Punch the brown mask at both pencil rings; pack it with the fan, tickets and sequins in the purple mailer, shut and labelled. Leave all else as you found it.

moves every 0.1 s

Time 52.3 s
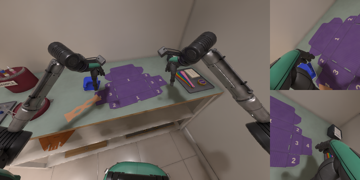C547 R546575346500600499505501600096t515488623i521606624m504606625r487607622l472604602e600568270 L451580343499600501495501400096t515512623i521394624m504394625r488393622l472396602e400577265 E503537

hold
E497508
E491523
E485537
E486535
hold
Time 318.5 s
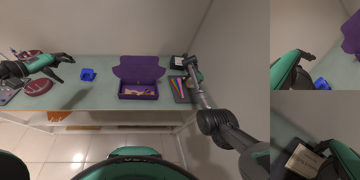C552 R603624366500600503600500500077t515501625i524593626m506593625r490540567l478539560e574584278 L416572337523587544461550423096t515513623i523399626m506393625r490460566l478461560e382566218 E500546

R500503500
R500504500
R500503500
hold
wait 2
Rt500504500i500496500m500495500
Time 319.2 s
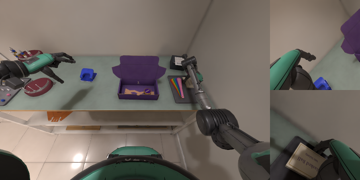C552 R603625366500600503600500500077t515501625i524593626m506593625r490540567l478539560e574584278 L416572337523587544461550423096t515513623i523399626m506393625r490460566l478461560e382566218 E500546

hold
Rt500504500i500496500m500495500
Rt500499500i500501500m500501500
Rt500504500i500499500m500498500r500500499l501500499
Rt500510500i499496500m500496499r500500497l501500498
Rt501514500i499494500m500493499l501500497
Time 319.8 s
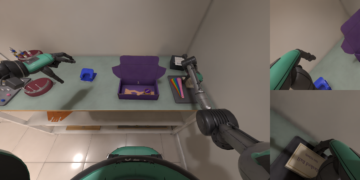C552 R603625366500600503600500500070t515504624i524589625m506589625r490540565l479539558e574584278 L416572337523587544461550423096t515513623i523399626m506393625r490460566l478461560e382566218 E500546

Ri499494500r500500497
Rt501513500i500492500m500492499r500500497l501500497
Rt500513500r500500497
Ri500493500r500500497l500500498
Rr500500497l500500498
hold
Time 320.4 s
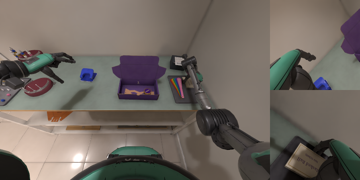C552 R603625366500600503600500500069t515505624i524588625m506588625r490540559l479539554e574584278 L416572337523587544461550423096t515513623i523399626m506393625r490460566l478461560e382566218 E500546

Rm500493500r500501497l500501498
hold
R500496500
R500491500r499501499l500501499
R497480498500493500500
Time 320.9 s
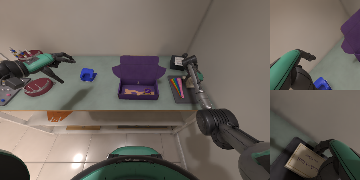C552 R603624366500600503600500500069t515504625i524588625m506588625r490541557l479540552e574584278 L416572337523587544461550423096t515513623i523399626m506393625r490460566l478461560e382566218 E500546

R491466494500480500500
R481465487500469500500r500502499l500501499
R470475479500463500500e519519463
R462486475499462501500e518518460
R459491474499462501500
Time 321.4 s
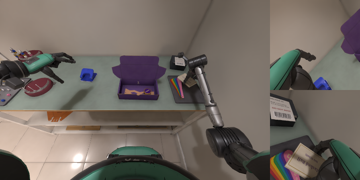C552 R590610357498600503582500557069t515504625i524588625m506588625r490543556l478542551e582592263 L416572337523587544461550423096t515513623i523399626m506393625r490460566l478461560e382566218 E500546

R459493473499462500500
R459493473499461500500
R455492475499463501500
R450491478499465501500
R445490485499470501500
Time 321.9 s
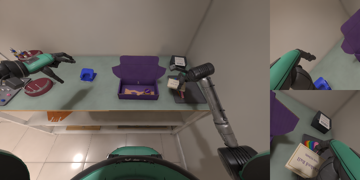C552 R569606345498600502535499594069t515504625i524588625m506588625r490543556l478542551e588595249 L416572337523587544461550423096t515513623i523399626m506393625r490460566l478461560e382566218 E500546

R441490493499477501500
R439490499500484502500
R439491502500488501500
R439494504500491501500
R439497505500494501500
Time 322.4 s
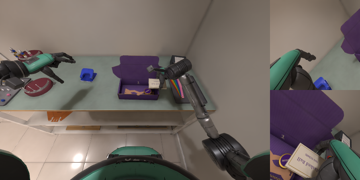C552 R534601344497600500505500600069t515504625i524588625m506588625r490543556l478542551e579596257 L416572337523587544461550423096t515513623i523399626m506393625r490460566l478461560e382566218 E500546

R440500506500497501500
R439502506e472494524
R439506506e484486530
R441511506500500501500e492480533
R454525505e499483526
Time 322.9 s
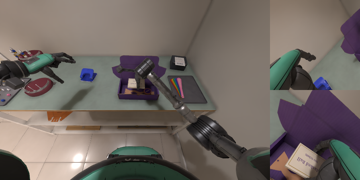C552 R503605347497600500503500600069t515504625i524588625m506588625r490543556l478542551e567591272 L416572337523587544461550423096t515513623i523399626m506393625r490460566l478461560e382566218 E500546

R474542503e503495507
R491546501
R498534499
R500522499
R501517500
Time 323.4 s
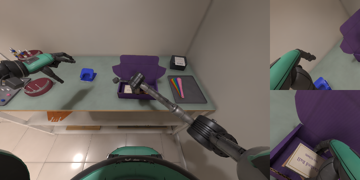C552 R498621348497600500504500600069t515504625i524588625m506588625r490543556l478542551e567591272 L416572337523587544461550423096t515513623i523399626m506393625r490460566l478461560e382566218 E500546

R501512500
R500506499500499500500
R500501500
hold
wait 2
Rt501510500i500495500m500495499
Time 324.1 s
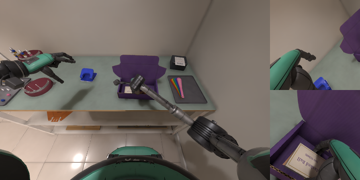C552 R498625348497600500503500600069t515504625i524588625m506588625r490543556l478542551e567591271 L416572337523587544461550423096t515513623i523399626m506393625r490460566l478461560e382566218 E500546

Rt500503500i500498500m500498500
Rt500499500i500501500m500501500
Rt500499500i500502500
Rt500499500i500502500m500502500
Rt500498500i500502500m500503500
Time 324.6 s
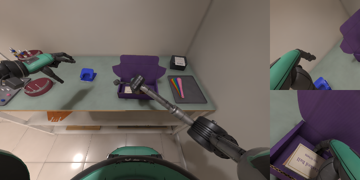C552 R498625348497600500503500600073t515502624i524590625m506590625r490543556l478542551e567591271 L416572337523587544461550423096t515513623i523399626m506393625r490460566l478461560e382566218 E500546

Rt500497500i500503500m500504500
Ri500503500m500504500
Rt500497500m500504500
hold
Rt500497500m500503499
Rm500503499
R500498500
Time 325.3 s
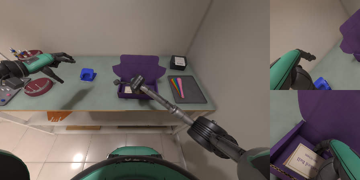C552 R498625348497600500503500600078t515500625i524594625m506593625r490543556l478542551e567591271 L416572337523587544461550423096t515513623i523399626m506393625r490460566l478461560e382566218 E500546

R500490500
R500478499t500497499
R501461498500501500500
R504450496500502500500t501498500m500499500r500497510l501497509e500490513
R519452494501509500500t501505500i499497500m500496500r500497509l501498508e506492509
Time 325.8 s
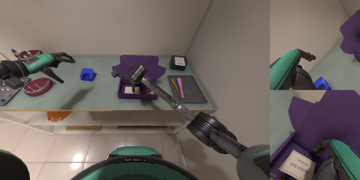C552 R499610347496600500504500600082t515498624i524594625m506595625r490542558l478540553e567589274 L416572337523587544461550423096t515513623i523399626m506393625r490460566l478461560e382566218 E500546

R536464493501518500500t500502500i500501500m500499500r500499504l500499504e512497501
R550482493501525501500i500501500r500500502l500500502e516502492
R557495494502529501500r500500502e519505486
R560502494502531500500t500499500r500500502e520506484
R561503494502531500500r500500501e519505484
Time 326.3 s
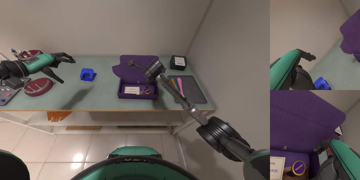C552 R527601343496600506551497586079t515500624i524594625m506594625r490540566l479539559e575590270 L416572337523587544461550423096t515513623i523399626m506393625r490460566l478461560e382566218 E500546

R561503494502532500500e517504484
R561504494502532500500e516503485
R560506497502531500500e507506485
R560509501502532500500e489514482
R558514507502532500500e483512488
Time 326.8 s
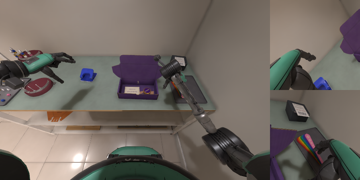C552 R558604343499599512589496545079t515499624i524594625m506594625r490540566l479539559e579594261 L416572337523587544461550423096t515513623i523399626m506393625r490460566l478461560e382566218 E500546

R556519512502532499500e490504499
R555522517502532499500
R551521518503529500500
R532514511502519500500
R512505504
